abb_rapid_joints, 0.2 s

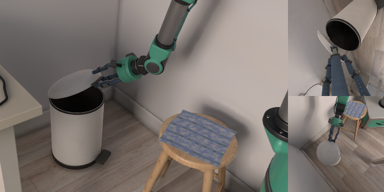R joints -32 81 7 74 -44 -41 103, 757 624 478, 33 75 -58, -20 -54 -82, 51. Torso joints 69. Camera -473 471 1264, 82 -3 -57, 4 -99 12
MoveAbsJ [-32.5,81.5,7.1,73.6,-44.4,-40.9,103.4], vmax, fine, tool0;
g_MoveTo 50.8;
Set_torso [69.1];

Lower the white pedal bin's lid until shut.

MoveAbsJ [-31.6,85.2,8.1,70.9,-42.8,-43.1,100.9], vmax, fine, tool0;
